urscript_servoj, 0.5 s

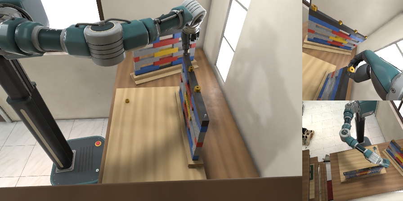R joints 92 28 -91 59 116 -60 -49, 691 -57 310, 8 0 -100, 31 95 2, 13, tips 15 32 125, 24 58 125, 6 61 126, -11 43 56, -22 41 51. Torso joints 768. Base. Camera 417 -797 743, 11 71 -70, 99 -17 -2
servoj([1.6126, 0.4900, -1.5964, 1.0348, 2.0305, -1.0477, -0.8508])
rq_move(221)
set_thumb([0.015, 0.032, 0.125])
set_index([0.024, 0.058, 0.125])
set_middle([0.006, 0.061, 0.126])
set_ring([-0.011, 0.043, 0.056])
set_little([-0.022, 0.041, 0.051])
set_torso([0.768])
set_base([0.000, 0.000, 0.0000])

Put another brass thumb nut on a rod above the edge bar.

servoj([1.6033, 0.4925, -1.5946, 1.0374, 2.0273, -1.0414, -0.8539])
rq_move(255)
set_thumb([0.016, 0.049, 0.119])
set_index([0.022, 0.051, 0.122])
set_middle([0.006, 0.051, 0.122])
set_ring([-0.010, 0.042, 0.056])
set_little([-0.021, 0.041, 0.052])
set_base([0.000, 0.000, 0.0003])
